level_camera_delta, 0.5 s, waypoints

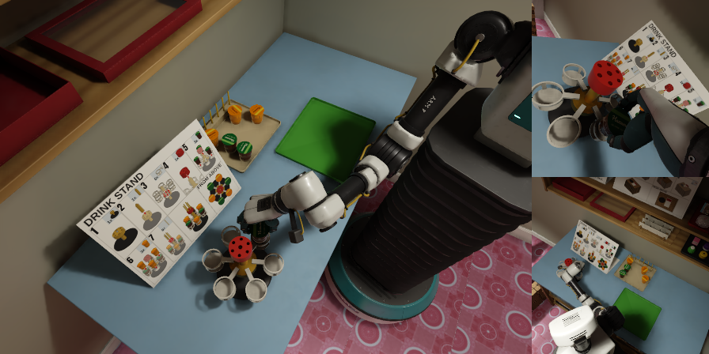R -15 787 331, -1 100 -1, -100 -1 5, 45, tips 16 14 124, 24 74 126, 6 74 126, -11 43 56, -22 42 51. Base. Camera 1745, 0 84 54, 100 0 0

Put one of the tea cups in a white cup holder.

R501530501498500502486t501516498i499493499m500492498r501499501l501499501 B501500500
